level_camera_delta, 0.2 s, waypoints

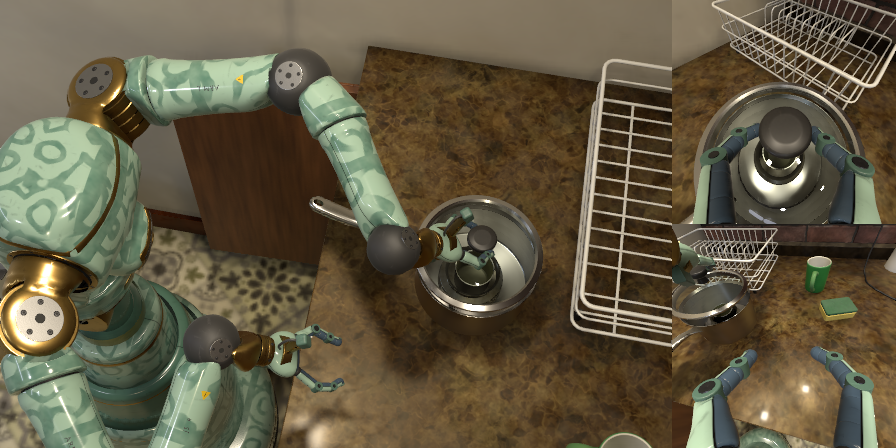R -10 1215 397, 84 53 4, 5 -1 -100, 42, tips 0 -27 97, 0 26 97. L 186 1243 580, 72 60 35, 44 0 -90, 34, tips 0 24 96, 0 -21 96. Camera 2308, -1 90 44, 100 1 0

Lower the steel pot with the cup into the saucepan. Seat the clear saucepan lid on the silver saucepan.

R500500500500500500501t500500500i500500500 L500512499500500500485t500480493i500530486
